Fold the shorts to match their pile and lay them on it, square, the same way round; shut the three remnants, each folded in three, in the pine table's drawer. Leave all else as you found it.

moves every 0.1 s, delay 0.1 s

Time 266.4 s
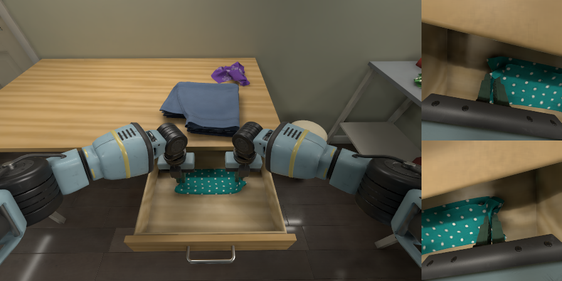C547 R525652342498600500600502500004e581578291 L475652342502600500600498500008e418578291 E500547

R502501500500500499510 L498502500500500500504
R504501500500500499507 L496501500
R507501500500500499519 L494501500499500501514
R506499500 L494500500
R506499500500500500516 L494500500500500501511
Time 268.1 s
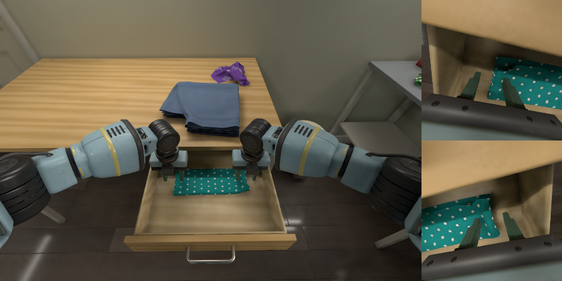C547 R531649341500600500600500500047e586576290 L469649341500600500600500500047e413576291 E500547

R499482499 L501482499e496488504
R499477499 L501477499
R499475499 L500475498
R502467496e511482503 L497467495
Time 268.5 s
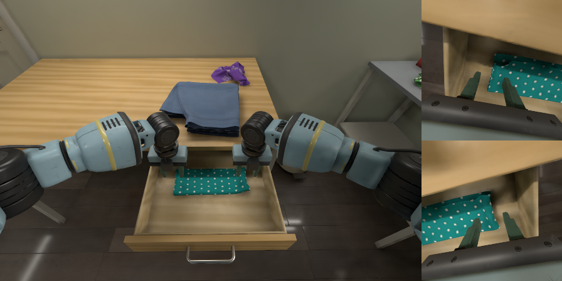C547 R531641341500600500600500500047e588574291 L469642341500600500600500500047e412572292 E500547

R505458492 L495458493
R507453490 L493453490
R508455489 L492455489
R511459490 L489459490
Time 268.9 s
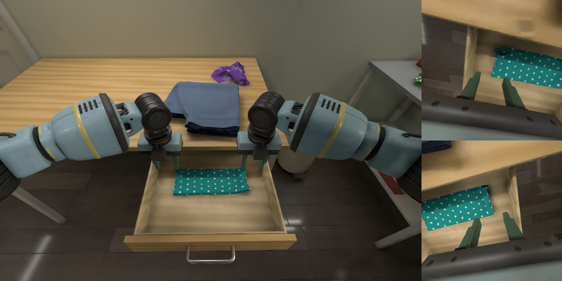C547 R533624338500600500600500500047e594566291 L467623338500600501600500500047e406565292 E500547

R515463490 L486463491e483480496
R516465490 L484466490
R516465490e516482495 L484465490
R516465490e515481495 L484465489
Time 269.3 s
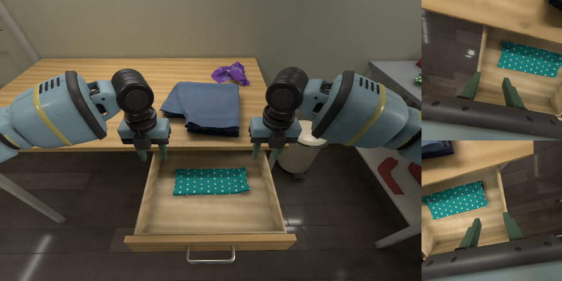C547 R540606333500600500600500500047e603557289 L460606333500600500600500500047e396556289 E500547

R516465490e515482494 L484465490
R515466490e514484493 L485466490
R514468490 L486468491
R510480494 L491480494
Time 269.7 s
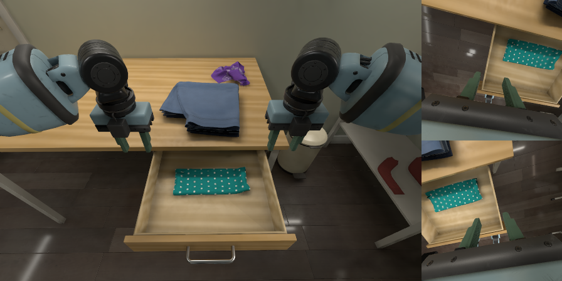C547 R546593329500600500600500500047e608551286 L454593329500600501600500500047e391551286 E500547

R504493498 L496493498
L500500500
hold
hold
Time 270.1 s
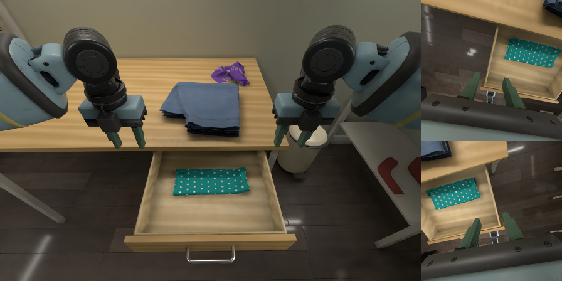C547 R547589328500600500600500500047e610549285 L452589328500600500600500500047e389548285 E500547

hold
B500501500
B500503500
B500505500
B500508500
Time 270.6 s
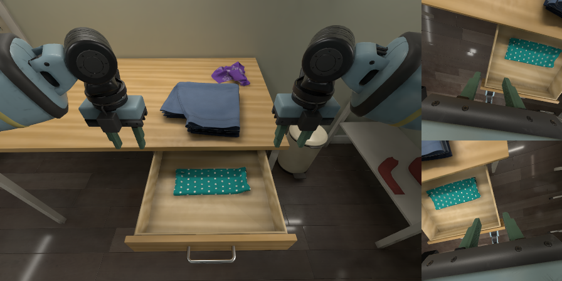C547 R547589328500600500600500500047e610549285 L452589328500600500600500500047e389548285 E500547

B500511500
B501514499
B501516499
B501519500
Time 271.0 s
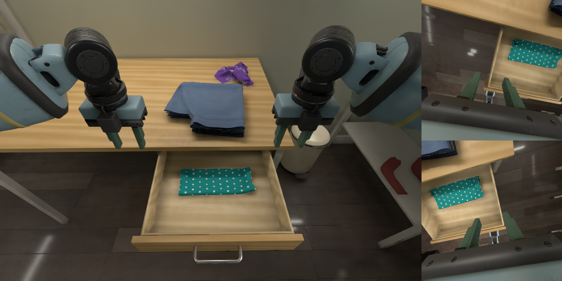C547 R547589328500600500600500500047e611549285 L452589328500600500600500500047e390548285 E500547

B500521500
B500524499
B501526499
B501528499
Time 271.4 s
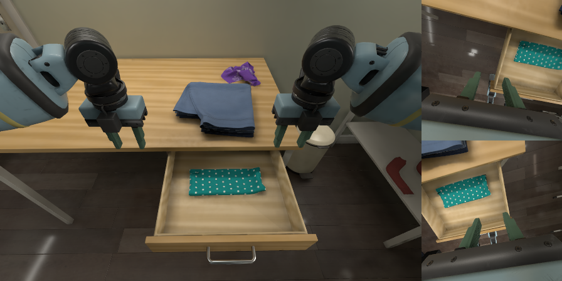C547 R547589328500600500600500500047e611549285 L452589328500600500600500500047e391548285 E500547

B501530500
B501532499
B501533499
B501535499
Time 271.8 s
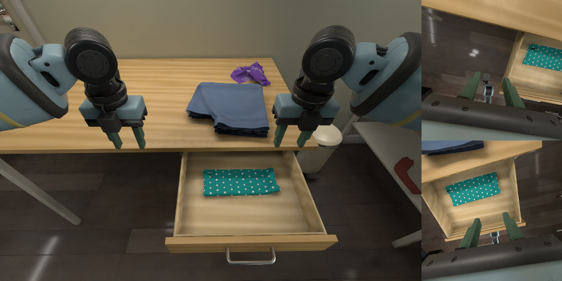C547 R547589328500600500600500500047e612549285 L452589328500600500600500500047e391548285 E500547

B501536499
B501537499
B501538499
B501539499
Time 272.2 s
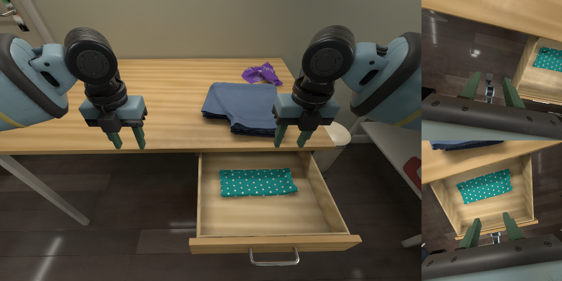C547 R547589328500600500600500500047e612549285 L452589328500600500600500500047e391548285 E500547

B501540499
B501541499
B501541499
B501540499
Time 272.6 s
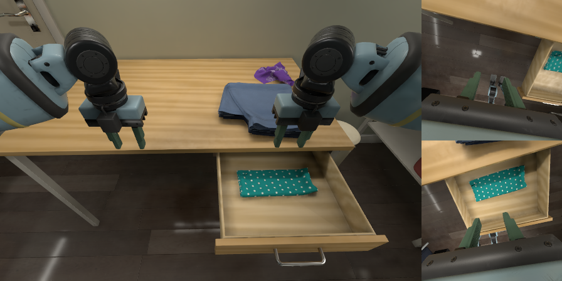C547 R547589328500600500600500500047e610549285 L452589328500600500600500500047e389548285 E500547

B501540499
B501540499
B501539499
B501538499
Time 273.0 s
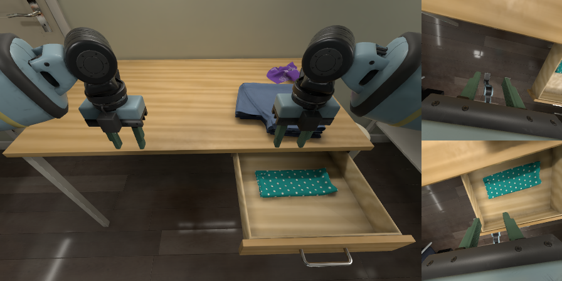C547 R547589328500600500600500500047e612549285 L452589328500600500600500500047e391548285 E500547

B501538499
B501537499
B501535500
B501533500
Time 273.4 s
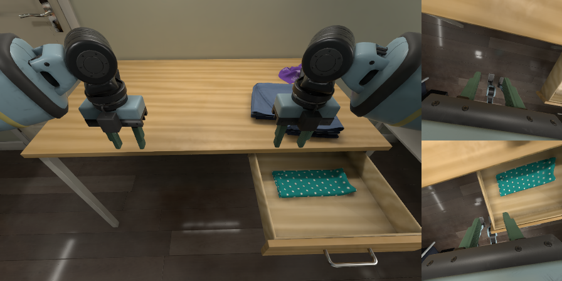C547 R547589328500600500600500500047e611549285 L452589328500600500600500500047e390548285 E500547

B501531499
B501530499
B501528499
B501526499
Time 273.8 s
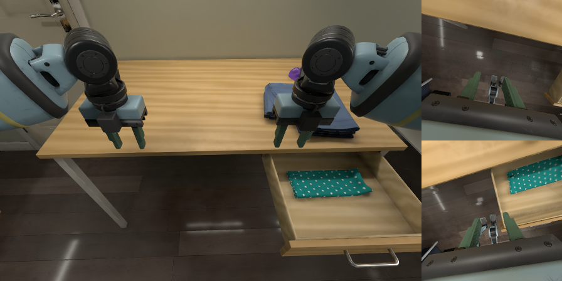C547 R547589328500600500600500500047e612549285 L452589328500600500600500500047e391548285 E500547

B500523499
B500521500
B501519500
B501516500
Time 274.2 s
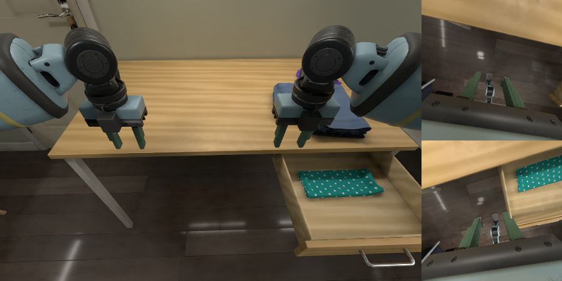C547 R547589328500600500600500500047e610549285 L452589328500600500600500500047e389548286 E500547

B500513499
B500510500
B500508500
B500505500
